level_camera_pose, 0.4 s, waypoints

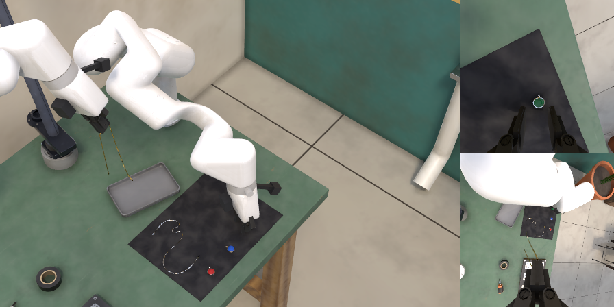R -287 1162 1014, 36 93 1, 82 -31 -48, 0. L 31 1584 1035, 4 100 -7, 41 -8 -91, 33. Camera 2478, 0 78 62, 100 0 0
R428791504536593501582469452000 L508896509504600493541492409033

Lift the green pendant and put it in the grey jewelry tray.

L509901508500600500541500409033
